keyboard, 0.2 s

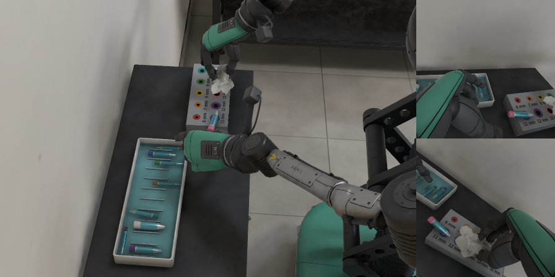R 23 855 941, -1 100 -6, -100 -1 5, 9, tips 13 28 125, 24 54 126, 6 50 127, -10 43 56, -22 42 51. L -9 873 769, 0 70 71, 100 0 1, 55, tips 15 0 125, 15 -97 126, 6 -43 74, -10 -40 66, -22 -39 59. Base. Camera 960, 0 75 66, 100 0 0

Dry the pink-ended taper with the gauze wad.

R> d4 r4 w47 k4 q2 x9 index 0 0 1 L> d7 f7 w28 e6 x12 thumb 0 -4 1 index 0 8 1
